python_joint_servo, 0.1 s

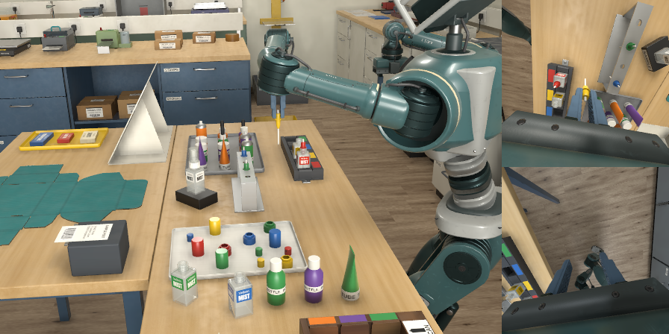R joints 127 95 -109 122 -82 107 -96, 308 -418 191, 0 0 -100, -82 -58 0, 52. L joints 104 17 -91 82 -77 95 9, 487 40 215, 0 0 -100, 83 56 0, 12. Torso joints 392. Base. Camera -260 1404 650, 49 -79 -36, -86 -52 -2
right.servo_j([2.217, 1.654, -1.894, 2.132, -1.439, 1.868, -1.678])
right.gripper.move(0.052)
left.servo_j([1.818, 0.300, -1.586, 1.425, -1.346, 1.662, 0.156])
left.gripper.move(0.012)
torso.move(0.392)
base.move(0.000, 0.000, 0.000)

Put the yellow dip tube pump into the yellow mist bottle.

left.servo_j([1.812, 0.112, -1.580, 1.263, -1.350, 1.655, 0.183])
left.gripper.move(0.000)
